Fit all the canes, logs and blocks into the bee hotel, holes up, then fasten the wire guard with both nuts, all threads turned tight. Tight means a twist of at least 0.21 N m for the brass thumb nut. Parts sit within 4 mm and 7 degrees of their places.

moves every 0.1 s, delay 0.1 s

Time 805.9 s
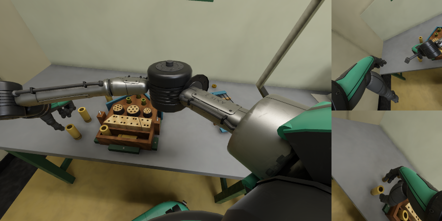C548 R412596324500600500476500597043t515519624i524576625m506577625r491540565l479539559e503544313 L384525275500600500531500405096t515512623i521394624m504394625r487393622l472396602e381525182 E472543

hold
Ri500501500
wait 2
R500505500t500502500i500499500m500499500
R501511501499500501500t500507500i500497500m500497500r499500499l500500499
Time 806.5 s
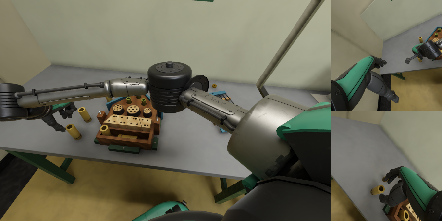C548 R413597324500600500476500597044t515517624i524576625m506576625r491540566l479539560e503545313 L384525275500600500531500405096t515512623i521394624m504394625r487393622l472396602e381525182 E472543

R501516501t500504500i500496500m500497500r499500500l501500500
R501516501t500503500i500498500l500500499
R500513500i500499500m500499500l500500501
R500508500t500501500l500500501e499500499
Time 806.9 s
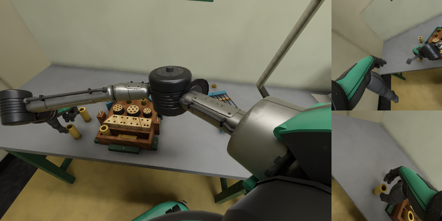C548 R413603324500600499476500597036t515522624i524573625m506573625r490540566l479539559e504548313 L384525275500600500531500405096t515512623i521394624m504394625r487393622l472396602e381525182 E472543

R500504499t500507499i500497500m500497499r500500499l500500499
Rt499500500i500501500m501500500r501500500l501500500
Rt500505500i500498500m500497500r500500499l501500499
Rt500499501m500499501r500500501l500500501
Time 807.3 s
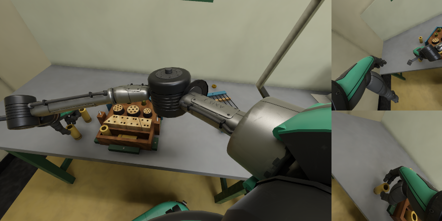C548 R413605324500600500476500597032t515525624i524572625m506571625r490540565l479539559e504548313 L384525275500600500531500405096t515512623i521394624m504394625r487393622l472396602e381525182 E472543

Rt500503500i500496500m500496500
Rt500502500i500496500m500495500
Ri500496500m500496500
Ri500500499m500499500l501500499
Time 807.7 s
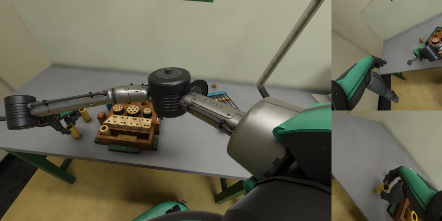C548 R413605324500600500476500597026t515527624i524568625m506568625r490540566l478539560e504548313 L384525275500600500531500405096t515512623i521394624m504394625r487393622l472396602e381525182 E472543

Rt500507498i500499499m500498498r500500498l501500498
Rt501512497i499497499m500496498r500500497l501500497
Rt501512497m500495498r500500497
Ri499495499m500494498r500500497l501500497
Rt500508498i500496499r500500497
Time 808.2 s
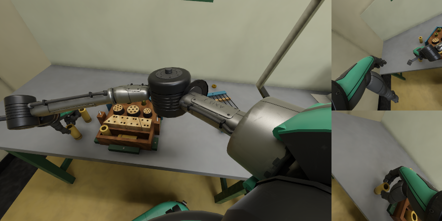C548 R413605324499600500476500597024t515529624i523568625m506568625r490540564l479539557e504548313 L384525275500600500531500405096t515512623i521394624m504394625r487393622l472396602e381525182 E472543

Rt500507499m500495499r500500497l501500498
Rr500500497l500500498
Rt500508498l500500498
Rr500501497l500500498
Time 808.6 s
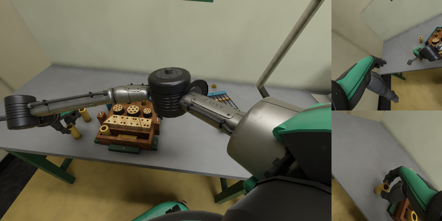C548 R413605324499600500476500597024t515529624i524567624m506567625r490540560l479539555e504548313 L384525275500600500531500405096t515512623i521394624m504394625r487393622l472396602e381525182 E472543

hold
Rl500501498
hold
R500498500r500501499l500501499
R500493500
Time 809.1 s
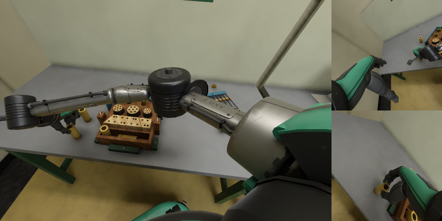C548 R413605324499600500476500597024t515529624i524567624m507568625r490541557l479540552e504548313 L384525275500600500531500405096t515512623i521394624m504394625r487393622l472396602e381525182 E472543

R500486500
R501471500r499501499l500501500
R501457500
R505445500e503474508
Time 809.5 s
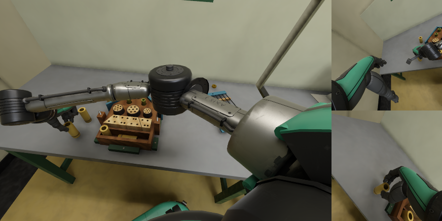C548 R413600324499600500476500597024t515529624i524567624m507568625r490542557l478541551e504546314 L384525275500600500531500405096t515512623i521394624m504394625r487393622l472396602e381525182 E472543

R512442499e508463511
R531454497e526469520
R551471496t500510498m500494498r500501499e542483526
R565488496t500511497i499495500e553497527
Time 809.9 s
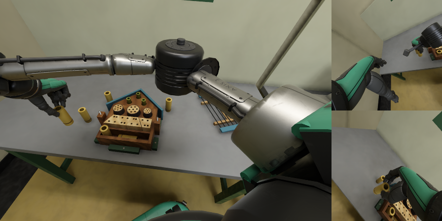C547 R418578324499600500476500597024t515529624i524567624m507568625r490542556l478541551e509534319 L384525275500600500531500405096t515512623i521394624m504394625r487393622l472396602e381525182 E472543

R568496496t501512496i499495499m499493497e557501523
R567502495t501513497i499494499m499492498e556504517
R563506495t501512497e555505512
R552511496500500499500
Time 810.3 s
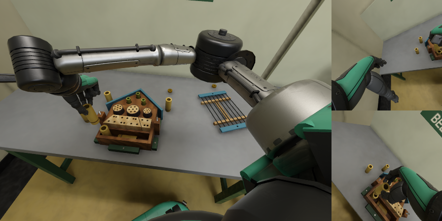C548 R444575322499600500476500597023t515529624i523567625m506567625r490543556l478541551e531533328 L384525275500600500531500405096t515512623i521394624m504394625r487393622l472396602e381525182 E472543

R540516497
R523516498t500510498i500495499m500494498
R510512499t500506499i500498500m500496499
R502508499t500505499r500500501
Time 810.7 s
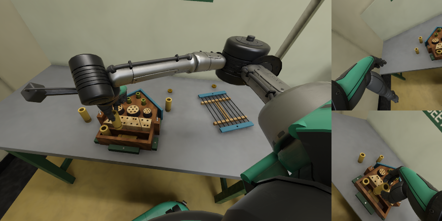C548 R461580321499600500476499597023t515529624i524567625m506567626r490543556l478541551e547536330 L384525275500600500531500405096t515512623i521394624m504394625r487393622l472396602e381525182 E472543

Rm500497499l501500501
R500502500t500504499i500499500r500499502l501500502
Rm500498499r500499503l501499502
Rl500499502
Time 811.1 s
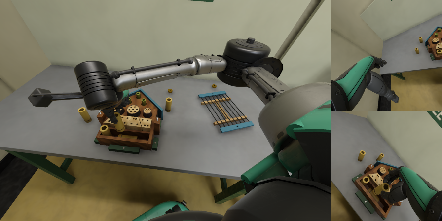C548 R462582321499600500476500597024t515528625i524567625m506567626r490543557l479541552e547537330 L384525275500600500531500405096t515512623i521394624m504394625r487393622l472396602e381525182 E472543

hold
hold
R501501500500500502500
R502503499501500504500
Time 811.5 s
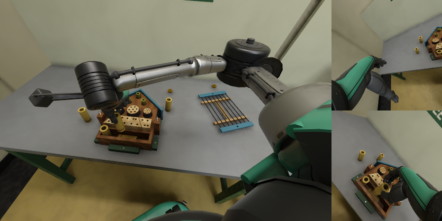C548 R462583321499600500476500597024t515528624i524567626m506568626r490542559l478540554e547537330 L384525275500600500531500405096t515512623i521394624m504394625r487393622l472396602e381525182 E472543

R502508499501500504500
R501511500
R498512500
R497511501
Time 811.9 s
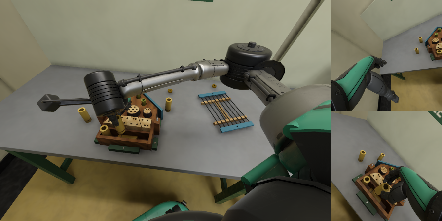C548 R462586321495600501476498597024t515528624i524567626m506568626r490542559l478540554e549539330 L384525275500600500531500405096t515512623i521394624m504394625r487393622l472396602e381525182 E472543

R497508500
R498505500
hold
hold
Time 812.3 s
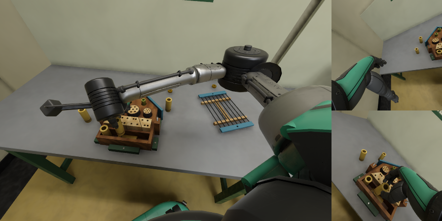C548 R461589321495600501476498597024t515528624i524567626m506568626r490542560l478540554e549541330 L384525275500600500531500405096t515512623i521394624m504394625r487393622l472396602e381525182 E472543

hold
R501501500500500501500
R501503501500500502500
R501506501
R500508500e500500500
